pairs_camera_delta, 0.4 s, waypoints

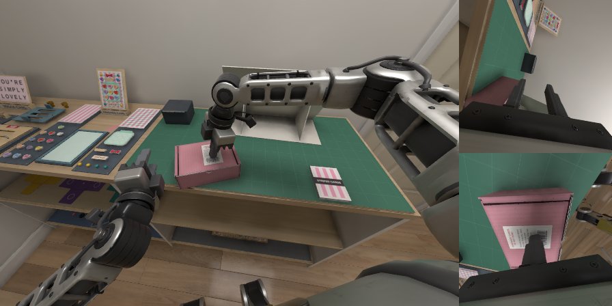R -52 2 486, -23 68 70, 40 72 -57, 0. L -213 20 407, -22 -58 78, -3 -80 -60, 40. Base. Head -14 45. Camera 435, 0 -71 -71

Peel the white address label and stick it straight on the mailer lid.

R: position x=+5 y=+5 z=-18 rotation rx=-0.2 ry=+0.1 rz=-0.2 | L: position x=-1 y=+0 z=+1 rotation rx=-0.1 ry=+0.0 rz=+0.0 | head pan=+0.1 tilt=+0.0
